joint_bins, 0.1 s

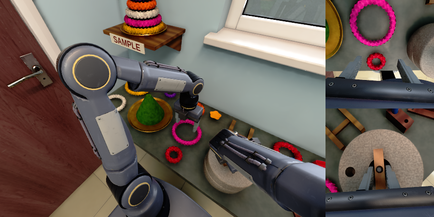R joints -69 36 -29 118 -38 45 108, 381 -41 126, 38 -29 -88, -61 -79 0, 26. L joints -7 11 4 111 -18 62 19, 385 189 179, 0 -8 -100, -1 -100 8, 79. Torso joints 524. Base. Camera 34 50 689, 53 41 -74, 62 -79 0

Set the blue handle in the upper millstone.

128 126 128 128 128 130 127 59 128 128 128 128 128 128 128 182 128 128 128 128
